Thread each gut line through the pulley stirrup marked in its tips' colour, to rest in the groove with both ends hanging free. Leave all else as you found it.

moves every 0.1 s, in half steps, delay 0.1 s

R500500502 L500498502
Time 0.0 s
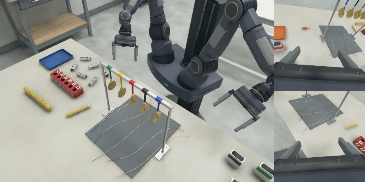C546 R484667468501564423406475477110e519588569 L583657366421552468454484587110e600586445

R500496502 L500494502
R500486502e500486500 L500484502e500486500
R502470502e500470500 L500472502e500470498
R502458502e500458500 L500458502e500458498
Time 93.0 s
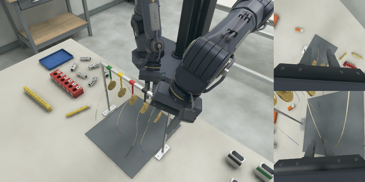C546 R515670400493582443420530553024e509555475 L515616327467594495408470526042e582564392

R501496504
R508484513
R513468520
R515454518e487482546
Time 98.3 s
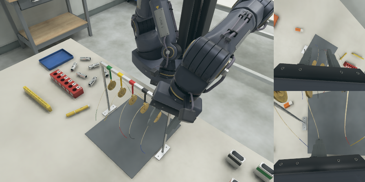C546 R524669391483588455422516561000e514560467 L515616327467594495408470526042e582564392

hold
hold
hold
hold
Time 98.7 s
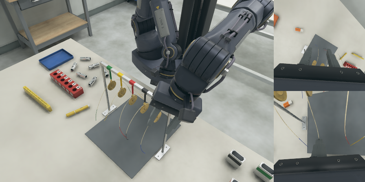C546 R524670392482588455422516561000e514560466 L515616327467594495408470526042e582564392

hold
hold
hold
hold
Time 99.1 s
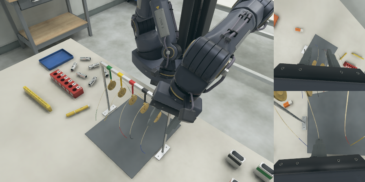C546 R524670392482588455422516561000e514560466 L515616327467594495408470526042e582564392

hold
hold
hold
hold
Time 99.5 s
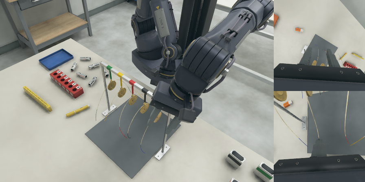C546 R524670392482588455422516561000e514560466 L515616327467594495408470526042e582564392

hold
hold
hold
hold
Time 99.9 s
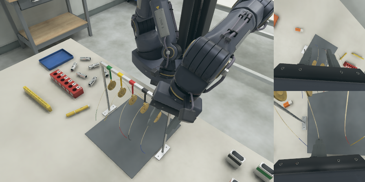C546 R524670392482588455422516561000e514560466 L515616327467594495408470526042e582564392

hold
hold
hold
hold
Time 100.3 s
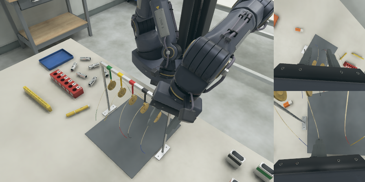C546 R524670392482588455422516561000e514560466 L515616327467594495408470526042e582564392

hold
hold
hold
hold
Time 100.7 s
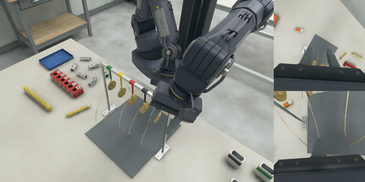C546 R524670392482588455422516561000e514560466 L515616327467594495408470526042e582564392

hold
hold
hold
hold
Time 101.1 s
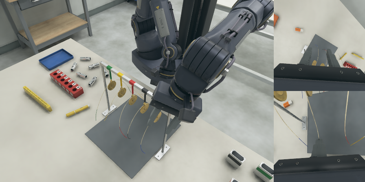C546 R524670392482588455422516561000e514560466 L515616327467594495408470526042e582564392

hold
hold
hold
R500498500496490499500
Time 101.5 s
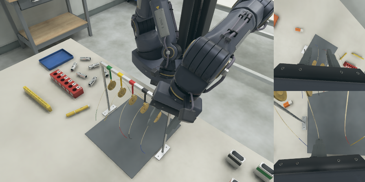C546 R524670392482588455422516561000e514560466 L515616327467594495408470526042e582564392

R500498500490478497500
R498498500488472498500
R498498502488474498526
R500498502492484497500
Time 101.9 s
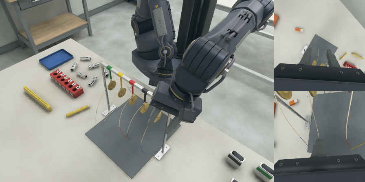C546 R524670391490585449416520550000e514559468 L515616327467594495408470526042e582564392

hold
hold
hold
hold
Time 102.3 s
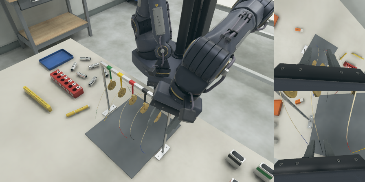C546 R524669391494583445412522543026e515558470 L515616327467594495408470526042e582564392

hold
hold
hold
hold
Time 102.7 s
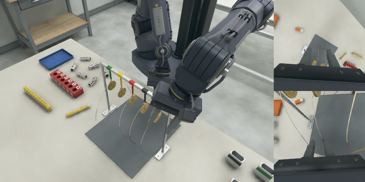C546 R524669391494583445413522543026e515558470 L515616327467594495408470526042e582564392

R501496504
R508484513
R516466526
R516442538500504500500
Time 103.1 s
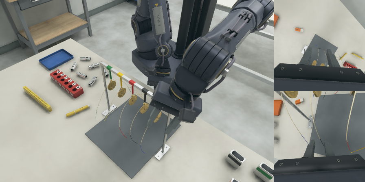C546 R525668392494583445413522543026e515558471 L515616327467594495408470526042e582564392

R511424549504510497500
R502414552505516495500
R495414551505518493500
R491412552505520493500
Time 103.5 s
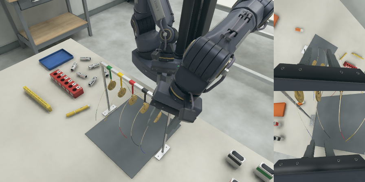C546 R527654400492584447416523549026e505552484 L515616327467594495408470526042e582564392

R491416550505520495500
R492426542503516495500
R493444533503512495500
R495464523504510497500
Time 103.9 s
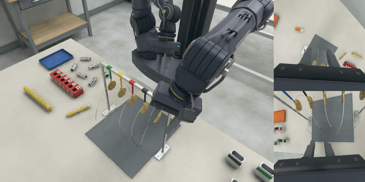C546 R525637410489586451424525560026e497549499 L515616327467594495408470526042e582564392

R498476514
R499488506500502500500
hold
hold
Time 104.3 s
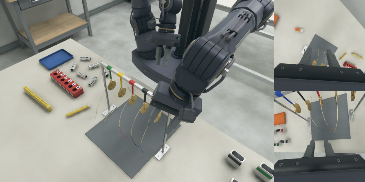C546 R525631413488587452427525564026e496549503 L515616327467594495408470526042e582564392

R501498504
hold
hold
hold
